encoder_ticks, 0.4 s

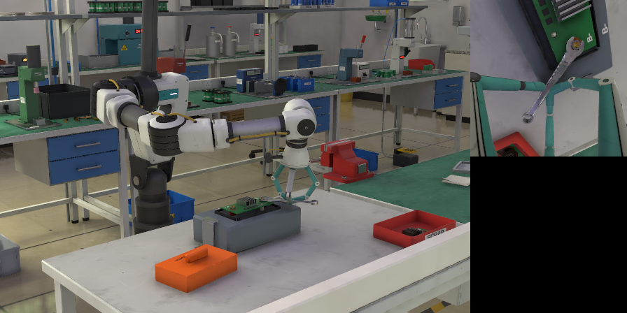R joints 87 17 -77 66 -93 99 109, 597 21 73, -15 7 -99, -48 87 13, 7, tips 0 -13 164, 2 7 166, -7 7 166. Torso joints 281. Base. Camera 1726 -1414 671, -67 71 -23, 73 68 -1
3040,2240,1169,2797,995,3170,3290,7,0,-13,164,2,7,166,-7,7,166,281,0,0,2048

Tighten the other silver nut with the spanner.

3044,2247,1165,2802,985,3171,3330,4,0,2,156,-10,-14,152,6,-3,156,281,0,0,2048
